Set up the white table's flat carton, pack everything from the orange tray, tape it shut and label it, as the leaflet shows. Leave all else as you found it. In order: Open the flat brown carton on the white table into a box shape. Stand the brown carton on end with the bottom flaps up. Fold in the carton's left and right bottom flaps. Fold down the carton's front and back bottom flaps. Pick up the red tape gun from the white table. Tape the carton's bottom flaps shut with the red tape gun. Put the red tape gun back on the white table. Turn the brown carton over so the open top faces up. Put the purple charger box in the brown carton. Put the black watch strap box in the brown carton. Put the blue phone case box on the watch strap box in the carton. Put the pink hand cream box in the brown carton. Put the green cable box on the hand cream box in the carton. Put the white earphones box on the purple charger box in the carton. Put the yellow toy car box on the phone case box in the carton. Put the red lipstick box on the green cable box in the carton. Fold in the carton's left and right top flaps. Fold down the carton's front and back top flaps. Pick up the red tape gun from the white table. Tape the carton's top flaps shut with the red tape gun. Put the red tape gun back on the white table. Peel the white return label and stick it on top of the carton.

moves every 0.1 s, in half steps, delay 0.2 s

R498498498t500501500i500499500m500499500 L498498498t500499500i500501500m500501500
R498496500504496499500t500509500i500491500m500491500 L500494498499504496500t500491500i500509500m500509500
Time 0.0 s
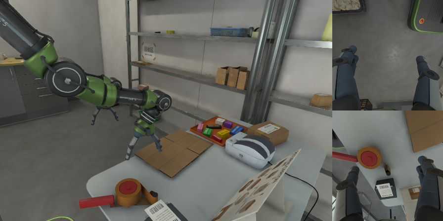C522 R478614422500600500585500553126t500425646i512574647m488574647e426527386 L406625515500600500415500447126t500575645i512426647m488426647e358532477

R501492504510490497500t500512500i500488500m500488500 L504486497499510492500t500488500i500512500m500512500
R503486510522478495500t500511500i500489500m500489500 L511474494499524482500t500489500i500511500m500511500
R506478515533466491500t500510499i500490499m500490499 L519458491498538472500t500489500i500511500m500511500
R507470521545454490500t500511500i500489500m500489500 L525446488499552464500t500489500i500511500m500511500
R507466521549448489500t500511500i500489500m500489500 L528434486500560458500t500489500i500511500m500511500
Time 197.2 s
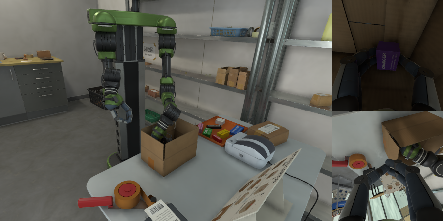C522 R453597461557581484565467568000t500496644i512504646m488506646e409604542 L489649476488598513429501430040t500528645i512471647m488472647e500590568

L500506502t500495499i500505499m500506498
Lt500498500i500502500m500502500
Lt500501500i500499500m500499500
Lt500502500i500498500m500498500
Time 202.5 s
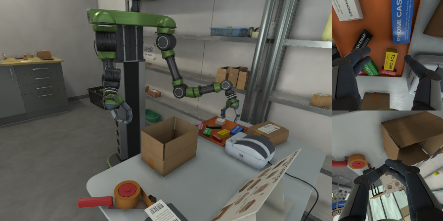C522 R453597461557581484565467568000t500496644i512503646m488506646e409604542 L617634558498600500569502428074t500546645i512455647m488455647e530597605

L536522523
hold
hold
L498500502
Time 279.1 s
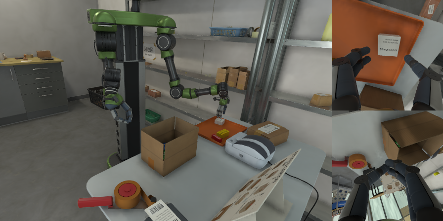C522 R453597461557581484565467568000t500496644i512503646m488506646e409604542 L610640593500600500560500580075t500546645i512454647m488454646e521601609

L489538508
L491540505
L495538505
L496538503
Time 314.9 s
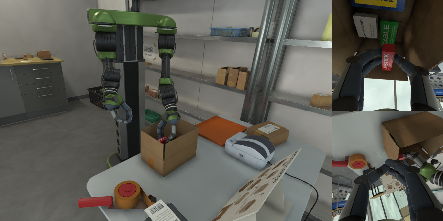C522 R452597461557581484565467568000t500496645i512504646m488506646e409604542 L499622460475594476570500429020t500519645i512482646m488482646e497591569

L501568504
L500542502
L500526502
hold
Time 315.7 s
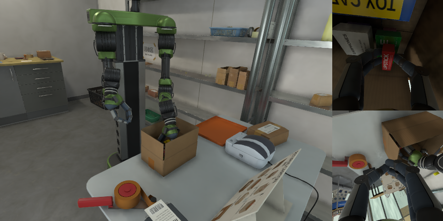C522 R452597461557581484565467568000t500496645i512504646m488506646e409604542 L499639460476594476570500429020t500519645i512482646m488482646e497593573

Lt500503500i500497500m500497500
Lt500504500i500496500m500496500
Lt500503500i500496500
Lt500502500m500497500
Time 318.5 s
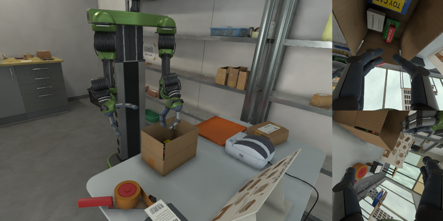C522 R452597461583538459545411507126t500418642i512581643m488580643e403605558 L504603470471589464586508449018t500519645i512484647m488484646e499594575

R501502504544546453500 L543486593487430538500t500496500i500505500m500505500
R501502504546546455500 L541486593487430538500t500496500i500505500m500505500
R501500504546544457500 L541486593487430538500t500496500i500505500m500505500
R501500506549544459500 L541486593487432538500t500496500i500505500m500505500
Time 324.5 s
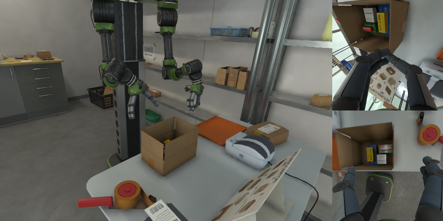C522 R477588466531595491433515427126t500418642i512581642m488581643e415561533 L540599504480588457570544556000t500506645i512497646m488497646e506561594

R540548511533500516500 L508518501
R521526507
hold
R503502504502500502500
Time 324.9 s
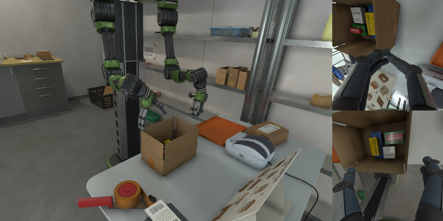C522 R486599468519597515431524432126t500418642i512581642m488581643e422557523 L544606503478591463569541560000t500506644i512497646m488497646e508560591

R500500502
hold
hold
R500508502 L498506500
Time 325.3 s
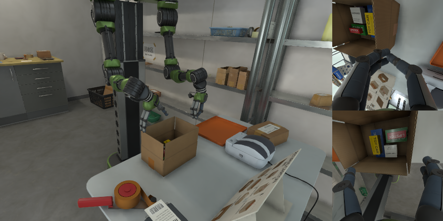C522 R487600469517597517431524432126t500418642i512581642m488581643e423556523 L544606503479591463569540560000t500506644i512497646m488497646e508560591

R500520502 L494514499
R499542504 L489532493500502500500
R501560506 L484546488
R506570513500502500500 L479554481
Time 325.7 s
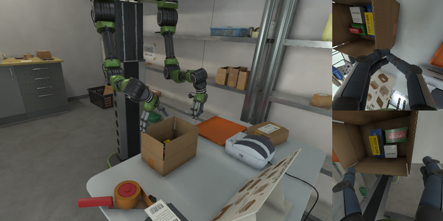C522 R487602469517597517431524432126t500418642i512581642m488581643e423557523 L543607503479591463569541560000t500506645i512497646m488497646e508560591

R515568520 L470552474
R529552534 L458538461
R543534546498500500500 L449526451
R550530554496500501500 L442526446
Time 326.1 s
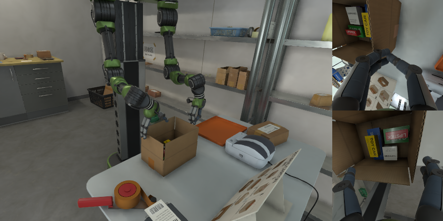C522 R488613470517597517430524433126t500418642i512581642m488581643e423557524 L540616500478591464569540560000t500506645i512497646m488497646e507560589

R550536554495500505500 L442534448
R547552548489500510500 L447546453
R542566542484500516500i500495503 L456550462
R533576536477500521500i500494503m500494503 L474536475
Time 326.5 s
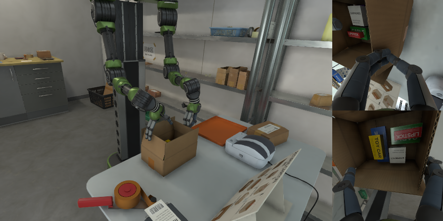C522 R495618478515598514430521432126t500418642i512585640m488585640e425558528 L531620491478591464569541559000t500507645i512498645m488497646e506557583

R524576527473500522500i500493503m500493503 L493510491
R513564518473500512500i500494503m500494503 L511476505
R504550512476500501500i500494503m500494503 L522452513t500495498i500502500m500504499
R497538508481500495500 L527448516t500492497i500505498m500506498
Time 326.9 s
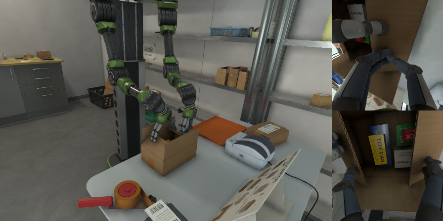C522 R500627482505600504428506431126t500417642i512583641m488583641e428558531 L527625488478591464569540560000t500507645i512499645m488497646e505556580

R497528507487500494500t500502500 L522456515
Rt500502500 L514474510
Rt500501500
Ri500499501
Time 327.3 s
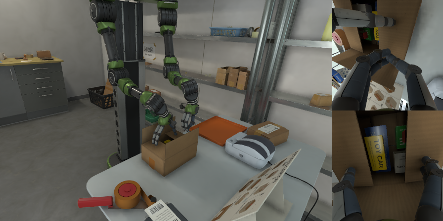C522 R501633483505600492428498431126t500418641i512579644m488580643e426560535 L531618490478591463569541559000t500505644i512498646m488498646e506557582

R496506503 Lt500497499i500503499m500503499
Rt500506503i500496502m500494503 Lt500499500i500501500m500501500
Rt500510504i500493502m500491503 Lt500499500
Rt500508504i500495502m500493503
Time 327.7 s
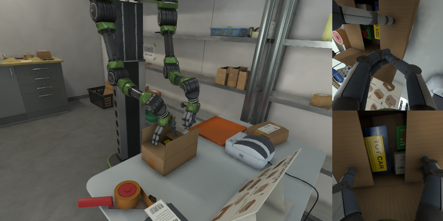C522 R501634483506599491428498431126t500419641i512578644m488580643e425560536 L532617490478591464569540560000t500505645i512498646m488498646e506557582

Rt500505502i500498500m500495502 Lt500499499i500501499m500501499
R496506503500500500500t500503501i500501499m500498501
Rt500501501i500502499m500499501
Rt500500501i500503499
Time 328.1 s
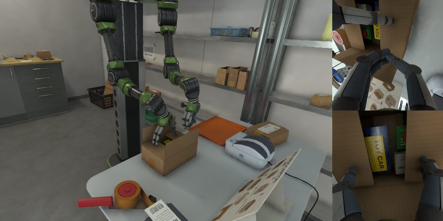C522 R501634483506599491428498431126t500421642i512576645m488580643e425560536 L532617490478591464569541560000t500506645i512497646m488497646e506557583

Ri500503499m500499500 L500494498500500502500
Rt500499500m500499500 L501486494499500504500
Ri500502499 L504472483499500510500
L504456473498502516500
Rt500499499m500500501 L507442463499502522500
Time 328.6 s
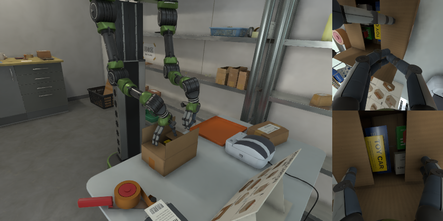C522 R501634483506599491428498431126t500420643i512578644m488580643e425560536 L532616489477590463569542559000t500506645i512497646m488497646e507557582

L508436454499502524500
L513444446499500522500
L519460437498500516500
L524478430
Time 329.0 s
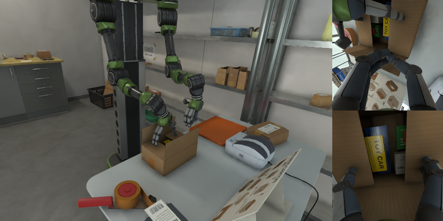C522 R501634483506599491428498431126t500420642i512580643m488580643e425560536 L532609484468587463565548559000t500506645i512497646m488497646e510554576

Ri500501500 L528492423
L528504425
L524512430500500500500
L517528449
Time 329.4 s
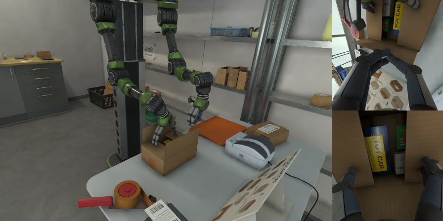C522 R501634483506599491428498431126t500420642i512580643m488580643e425560536 L536604472462585463561553558000t500506645i512497646m488497646e517543562

L506546473
L488554502
L471548526
L458538542
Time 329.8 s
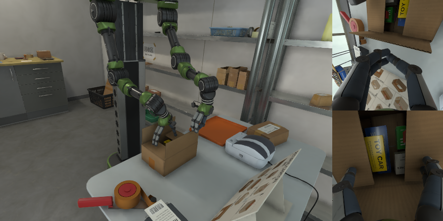C522 R501634483506599491428498431126t500420642i512581643m488580643e425560536 L539609464462585463561553558000t500506645i512497646m488497646e520534554

L449532554
L446536558
L446544558
L449558554
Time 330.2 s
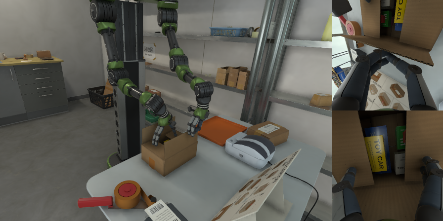C522 R501634483506599491428498431126t500420642i512581643m488580643e425560536 L534615468462585463561553558000t500506644i512497646m488497646e516541559

L456570545
L467572535
L475566526
L484548516
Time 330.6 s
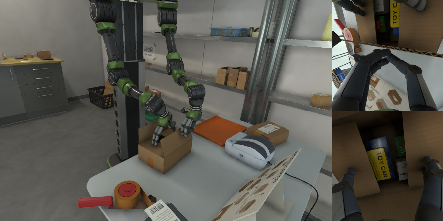C522 R501634484506599491428498431126t500418641i512581643m488583642e425560536 L527622476462585462561553558000t500506644i512497645m488497646e511548568

L489530510
hold
hold
hold
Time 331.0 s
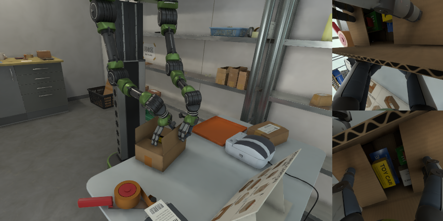C522 R501634483506599491428498431126t500418641i512581643m488583642e425560536 L524630479462585462561553558000t500506645i512498645m488497646e510549569

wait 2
L495506505
L495508505
hold
L495508505
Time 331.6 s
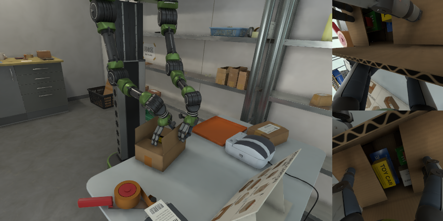C522 R501634483506599491428498431126t500418641i512581643m488583642e425560536 L524631479462585462561553558000t500506645i512498645m488497646e510549569

L495508505
L495508505
hold
hold
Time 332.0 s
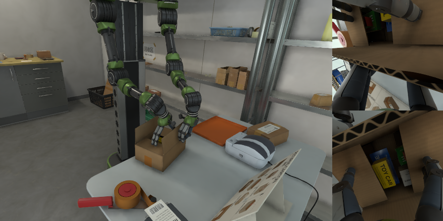C522 R501634483506599491428498431126t500418641i512581643m488583642e425560536 L524631479462585462561553558000t500506645i512498645m488497646e511549568

R500500498m500497501
R494494499500496502500 L495506507
R486486500503492504500t500499499i500502498m500499499 L495508507
R470470502507484507500t500497498i500504497m500501498 L495510505
R458454504511478509500t500497498m500502498
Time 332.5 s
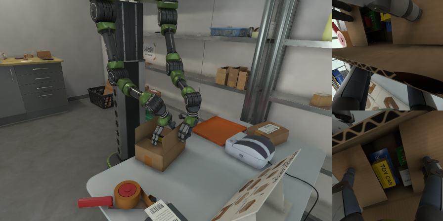C522 R501634483506599491428498430126t500418641i512581643m488583642e425560536 L524632479462585462561553558000t500506645i512498645m488497646e511549568

R452438505509478505500t500498499m500502499 L498504500
R452426505504482499500t500499499 L500502500
R461416508497488492500 L498504502
R469410508490494487500 L498506502
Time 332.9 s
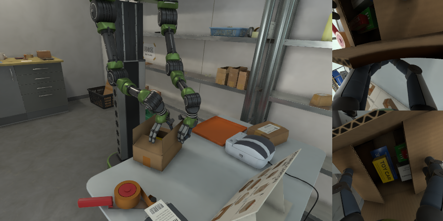C522 R496628484503600496435499424126t500414639i512584640m488584640e424560535 L524633479462585463561553559000t500506645i512497646m488497646e510549568

R475408510488498484500t500500501 L499506504
R475412512485500482500 L500506502
R467430523488502484500 L500506502
R457452536492504489500t500501500 L500506502
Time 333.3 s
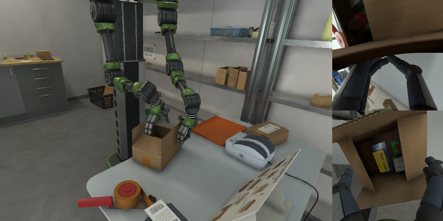C522 R490613485510599492439500421126t500413639i512585640m488585640e417563542 L524634479462585463561553558000t500506645i512497646m488497646e511548568

R445476552495506495500 L500506502
R440492561498508498500 L498508502
R439504565500508500500
R442512561500508500500
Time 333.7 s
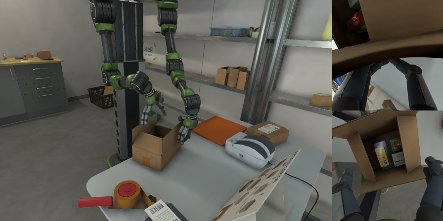C522 R485606489516598487438500422126t500414639i512585640m488585640e411564549 L524635479462585463561553559000t500506645i512497646m488497646e511548567

R458532546500506500500
R477550525
R504556501
R528550482
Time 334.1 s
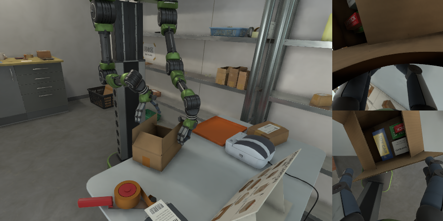C522 R475608499516598486434500425126t500414639i512585640m488585640e401565561 L524636479462585463561553559000t500506645i512497646m488497646e511548566

R548534465
R562524455502496500500 L500500502
R568524450i500497502
R568534452500492498500i500492505
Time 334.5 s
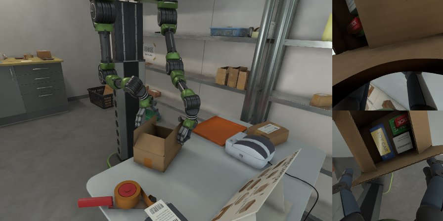C522 R478615497515598486434500425126t500414639i512587639m488585640e403565558 L524636479462585463561553559000t500506645i512497646m488497646e511547566

R565550457500488498500i500484510
R559564463500482498500i500477514
R551576473504478497500i500471518
R544580480507474495500i500467520 Li500495501m500501500
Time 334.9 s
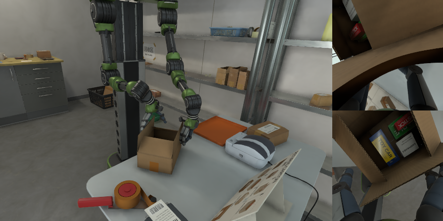C522 R487620488514598483432497427126t500414639i512605626m488585640e411564549 L527635478466584459558554561000t500508645i512502645m488497646e512548567

R502502498500500500500t500495497i500468520m500504497 L500502498500500500500
R496498503i500464522 Lt500496499i500493501
R497496505t500496497i500461521 Lt500497499i500493501
Ri500463516
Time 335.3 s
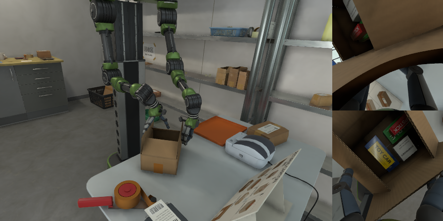C522 R489622486511596473429489431126t500412638i512602628m488587639e410565550 L528635479469584456554554565000t500509645i512504644m488498646e511549568

Ri500465514 Li500493502
R505508505510490497500i500466514 L490500501
Ri500466513
R507506505m500501500 L488498502
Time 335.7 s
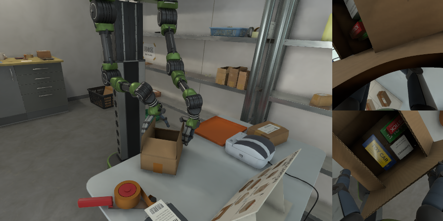C522 R488621485511596475429490431126t500410636i512592634m488589637e411565550 L529635478469584456555554564000t500509645i512503644m488498646e512548568

R505502505i500467513 L490494501t500498499
R503492506t500501501i500488507m500499501 L492488501i500492502
R501480506t500508504i500492505m500494503 L494476501
R501462504t500515508i500488507m500488506 L498464498t500498499
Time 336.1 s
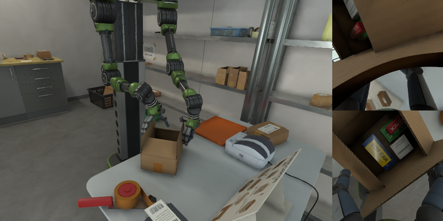C522 R488621485511596476429491430126t500410635i512591635m488590637e410565550 L529635478469584456555554564000t500509645i512503644m488498646e512548568

R500440502t500517508i500485508m500487506 L500454498t500499499
R500426498t500511505i500488506m500491504 L506452501
R503422490504496501500t500489494i500502499m500508496 L509454505500498500500
R505434477508494501500t500485493i500506498 L515460518502492498500
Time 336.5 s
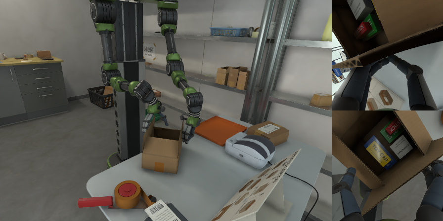C522 R488616486513597479430494428126t500424643i512584639m488579642e411565549 L529630477468584457556554563000t500508645i512499645m488498646e511549570

R508458454516492502500i500507497 L519474538503482495500t500498499i500499500m500501499
R511482436523492503500 L522484555505472491500t500495498i500503499m500504498
R513498421527490504500 L522492570505464489500t500493497i500505498m500505498
R514506415529490504500 L523496576507460489500t500495498i500504499m500503499
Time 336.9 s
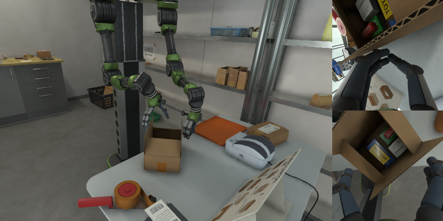C522 R489606481513598484433497426126t500412637i512588638m488587638e416563542 L532625480471585456553552566000t500508644i512496645m488498646e510553575

R514508411531488504500 L523498578507458489500t500500501i500500501m500500501
R514510413531488504500 L523500578507460489500t500501500m500499500
R515514417529490504500 L519502578505462489500m500500499
R512524430525492503500 L513508577505468489500t500499499i500501499m500501499
